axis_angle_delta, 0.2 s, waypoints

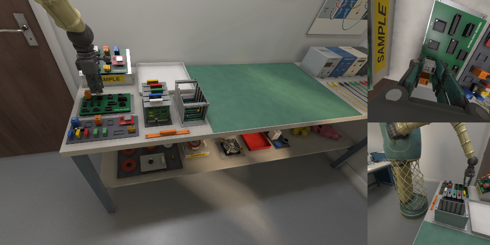R 827 -117 81, -1 0 -100, -99 -13 1, 27. Base. Camera 112 -412 580, 69 -13 -71, -9 -99 9

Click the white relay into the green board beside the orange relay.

position: -0.1 0.1 -0.5; rotation: -0.06 -0.05 1.00 0.3; gripper: 1.7
base: 0.0 0.0 0.0
